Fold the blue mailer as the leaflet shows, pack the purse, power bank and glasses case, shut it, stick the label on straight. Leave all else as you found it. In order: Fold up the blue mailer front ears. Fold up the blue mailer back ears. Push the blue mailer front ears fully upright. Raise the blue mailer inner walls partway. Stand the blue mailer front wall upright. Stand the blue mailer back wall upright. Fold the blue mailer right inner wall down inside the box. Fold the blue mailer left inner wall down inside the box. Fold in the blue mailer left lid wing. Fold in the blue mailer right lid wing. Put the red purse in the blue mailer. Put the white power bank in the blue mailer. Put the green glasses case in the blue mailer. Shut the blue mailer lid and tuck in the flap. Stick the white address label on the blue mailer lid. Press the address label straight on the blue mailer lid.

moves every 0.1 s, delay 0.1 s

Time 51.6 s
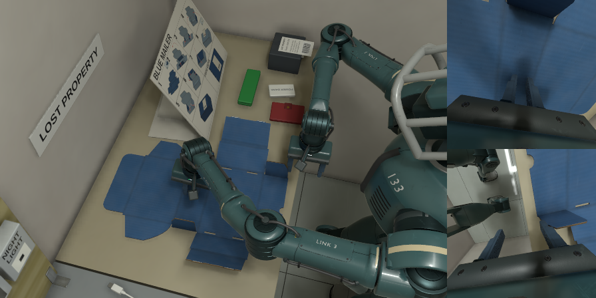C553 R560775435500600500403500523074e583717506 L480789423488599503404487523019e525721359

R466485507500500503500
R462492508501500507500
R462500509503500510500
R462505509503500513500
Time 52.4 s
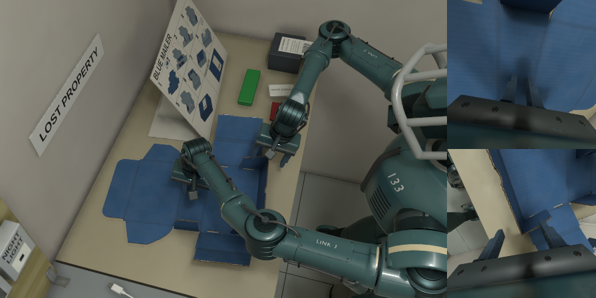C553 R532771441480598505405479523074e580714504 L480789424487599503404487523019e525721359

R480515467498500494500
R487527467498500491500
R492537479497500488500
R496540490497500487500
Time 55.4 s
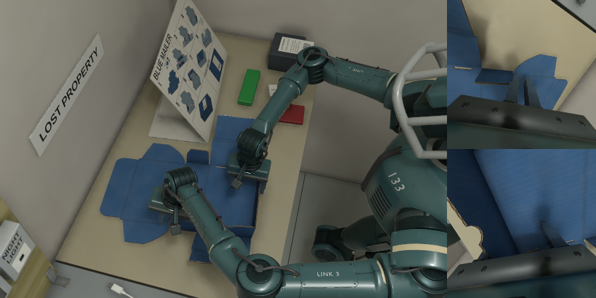C553 R521788428499600499403499524074e565723488 L465776395473596504405473515012e519713330

L526484497501500505500
L527487496500500503500
L519493498
L508500500
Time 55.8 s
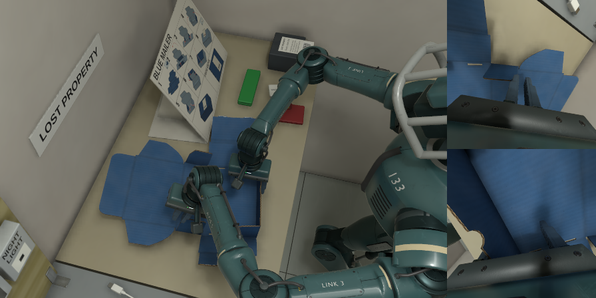C553 R521788428499600499403500523074e566723488 L475769393465593505408464514013e520709321

hold
R504516503500501494500
R503516503
R502516503
R500516504500501494491 L502503501
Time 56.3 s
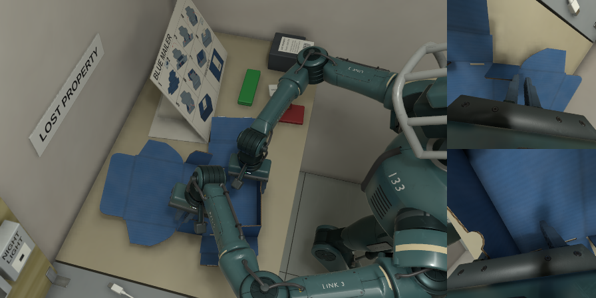C553 R521788428500600499403500522074e566723488 L476769393465594505408465514013e520708320

L506501500500495498500e500494502
R503516503 L510500497500491498500e500494501
L516499497
L520500496
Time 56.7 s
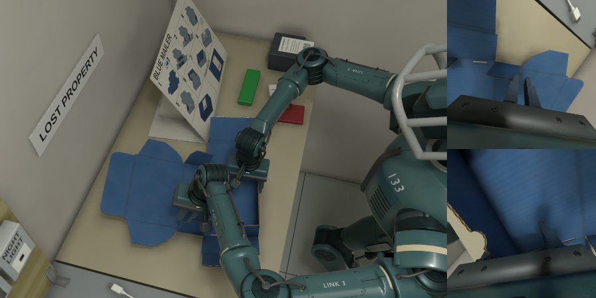C553 R520788428500600499402500522068e565724488 L479768392465594503407465507012e520707320

L523502496499499498500
L523505497499499497500
L515506498
hold
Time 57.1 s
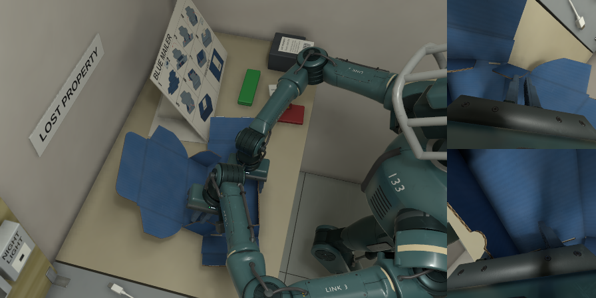C553 R520788428500600499402500522068e565724488 L488767391466594503406466506013e520706317

hold
hold
L508508500499499498500
L515510500499498498506
L517512499499498496500
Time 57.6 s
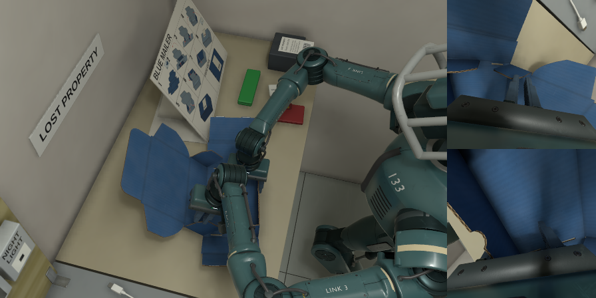C553 R520788428500600499402500522068e565724488 L489767391466594502406466505013e521706316

L514513499499499493500
L512514499500500491500
L511514499500500491505
L511512499499500490500
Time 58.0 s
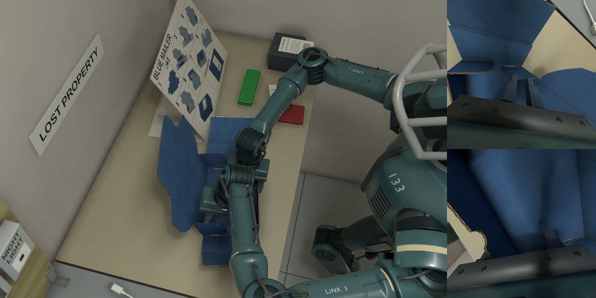C553 R520788428500600499402500522068e565724488 L496770390473596501404473504018e521707316

L512509499499500488517
L513506499499500487500
L514505499499500487525e500501502
L515505500499500487500
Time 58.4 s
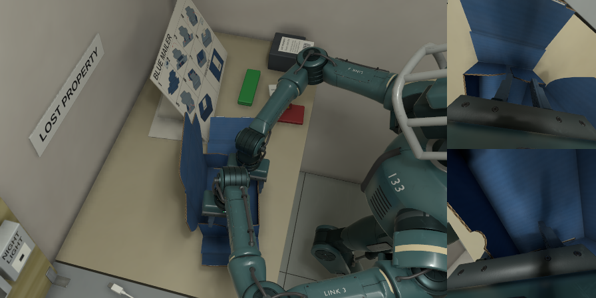C553 R520788428500600499402500522068e565724488 L501772390488599501401488503041e520709316

L514504500499500488516
L509507500500501493500
L505510501500501499500
hold
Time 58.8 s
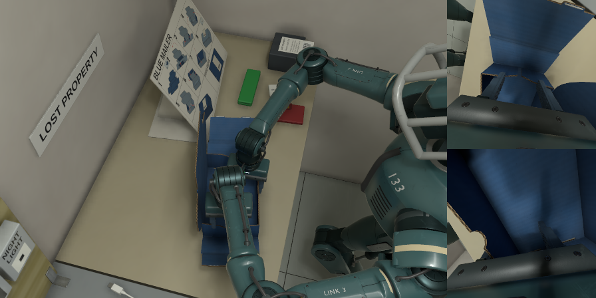C553 R520788428500600499403500522068e565724488 L507772389501600500400501504066e520710316

L501509501
hold
hold
R504508502500501494508
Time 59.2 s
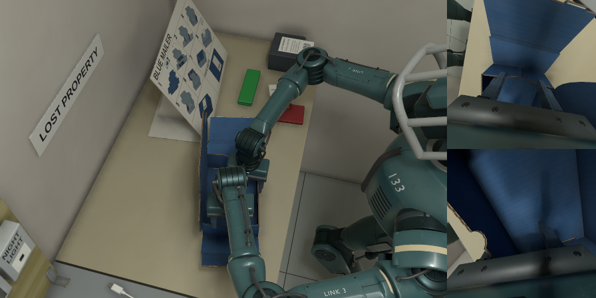C553 R520788428500600499403500522068e565724488 L507773389499600500400499504065e520710316

R505498502
R503479503
R501459502
R499453502500499499500
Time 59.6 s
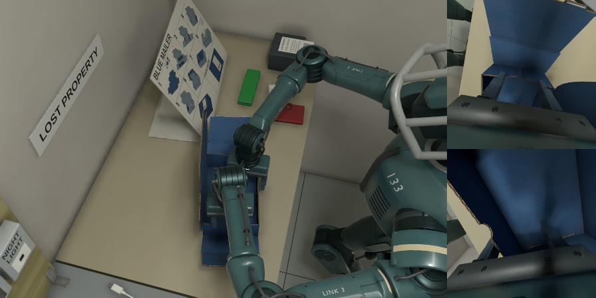C553 R521782429504600499403504523076e565722488 L507773390500600500400500504065e520710316

R499459506500496499500
R498470512500492499500
R497480516500488500500
R495488521500485500500
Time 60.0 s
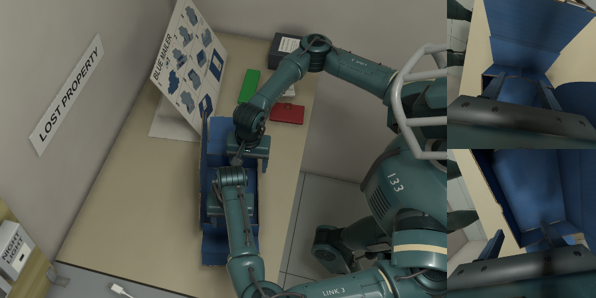C553 R520766432504600499401504515076e566714490 L507773390500600501400500504065e520710316

R495493524500483500460
R495496524500482501460
R495496524499481501460
R494495524499481500463
